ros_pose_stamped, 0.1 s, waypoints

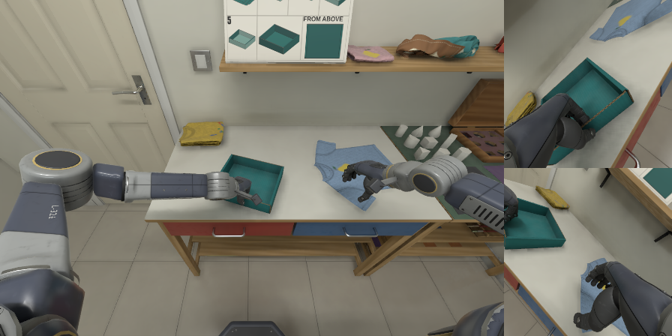R 500 -321 954, 9 2 -100, 96 26 9, 62, tips 15 8 124, 21 85 125, 4 85 125, -12 86 121, -28 88 109. L 535 30 836, 0 0 -100, -91 41 0, 0, tips 14 -39 124, 17 -52 126, 4 -52 125, -12 -51 121, -28 -49 109. Base. Head 0 46. Camera 114 -1 1444, 70 0 -72, 0 -100 0
right_pose: {position: {x: 0.5000, y: -0.3215, z: 0.9540}, orientation: {x: 0.607, y: 0.793, z: 0.034, w: 0.029}}
right_gripper: {position: 0.0616}
right_thumb: {thumb_x: 0.0149, thumb_y: 0.0084, thumb_z: 0.1243}
right_index: {index_x: 0.0210, index_y: 0.0850, index_z: 0.1253}
right_middle: {middle_x: 0.0041, middle_y: 0.0851, middle_z: 0.1255}
right_ring: {ring_x: -0.0123, ring_y: 0.0863, ring_z: 0.1212}
right_little: {little_x: -0.0275, little_y: 0.0881, little_z: 0.1094}
left_pose: {position: {x: 0.5350, y: 0.0296, z: 0.8356}, orientation: {x: 0.545, y: -0.839, z: 0.000, w: 0.000}}
left_gripper: {position: 0.0000}
left_thumb: {thumb_x: 0.0144, thumb_y: -0.0392, thumb_z: 0.1240}
left_index: {index_x: 0.0174, index_y: -0.0518, index_z: 0.1257}
left_middle: {middle_x: 0.0037, middle_y: -0.0518, middle_z: 0.1245}
left_ring: {ring_x: -0.0125, ring_y: -0.0506, ring_z: 0.1212}
left_little: {little_x: -0.0282, little_y: -0.0490, little_z: 0.1094}
base: {forward: 0.0000, left: 0.0000, turn_left: 0.000}
head: {pan: -0.001, tilt: 0.800}

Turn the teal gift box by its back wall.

right_pose: {position: {x: 0.5000, y: -0.3207, z: 0.9548}, orientation: {x: 0.605, y: 0.795, z: 0.034, w: 0.030}}
right_gripper: {position: 0.0615}
right_thumb: {thumb_x: 0.0150, thumb_y: 0.0087, thumb_z: 0.1243}
right_index: {index_x: 0.0210, index_y: 0.0852, index_z: 0.1253}
right_middle: {middle_x: 0.0041, middle_y: 0.0853, middle_z: 0.1255}
right_ring: {ring_x: -0.0122, ring_y: 0.0865, ring_z: 0.1212}
right_little: {little_x: -0.0275, little_y: 0.0880, little_z: 0.1094}
left_pose: {position: {x: 0.5350, y: 0.0236, z: 0.8356}, orientation: {x: 0.597, y: -0.803, z: 0.000, w: 0.001}}
left_thumb: {thumb_x: 0.0174, thumb_y: -0.0605, thumb_z: 0.1146}
left_index: {index_x: 0.0194, index_y: -0.0377, index_z: 0.1197}
left_middle: {middle_x: 0.0041, middle_y: -0.0482, middle_z: 0.1227}
left_ring: {ring_x: -0.0122, ring_y: -0.0490, ring_z: 0.1208}
left_little: {little_x: -0.0284, little_y: -0.0483, little_z: 0.1093}
base: {forward: 0.0000, left: -0.0001, turn_left: 0.000}
head: {pan: -0.001, tilt: 0.797}
